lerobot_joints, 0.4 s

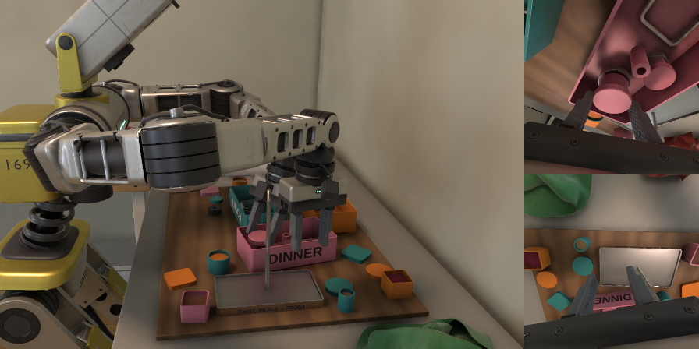R joints 111 50 -110 98 -77 85 121, 460 -247 924, 0 0 -100, -97 -26 0, 45. L joints 93 3 -102 73 -60 77 95, 396 -81 858, -34 -20 -92, 50 -87 0, 54. Torso joints 335. Base. Camera 260 -951 1310, 15 93 -34, 99 -15 2
{"right_j1.pos": 110.7, "right_j2.pos": 49.9, "right_j3.pos": -109.6, "right_j4.pos": 98.3, "right_j5.pos": -77.4, "right_j6.pos": 84.9, "right_j7.pos": 120.5, "right_grip.pos": 41, "left_j1.pos": 93.0, "left_j2.pos": 3.0, "left_j3.pos": -101.9, "left_j4.pos": 73.5, "left_j5.pos": -60.4, "left_j6.pos": 76.6, "left_j7.pos": 94.7, "left_grip.pos": 49, "t1.pos": 334.7, "forward.pos": 0.0, "left.pos": 0.0, "turn_left.pos": 0.0}

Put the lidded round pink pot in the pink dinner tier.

{"right_j1.pos": 110.7, "right_j2.pos": 49.8, "right_j3.pos": -109.6, "right_j4.pos": 98.2, "right_j5.pos": -77.4, "right_j6.pos": 84.9, "right_j7.pos": 120.5, "right_grip.pos": 41, "left_j1.pos": 91.6, "left_j2.pos": 3.1, "left_j3.pos": -102.7, "left_j4.pos": 73.4, "left_j5.pos": -61.3, "left_j6.pos": 75.2, "left_j7.pos": 94.3, "left_grip.pos": 40, "t1.pos": 334.7, "forward.pos": 0.1, "left.pos": 0.0, "turn_left.pos": 0.0}
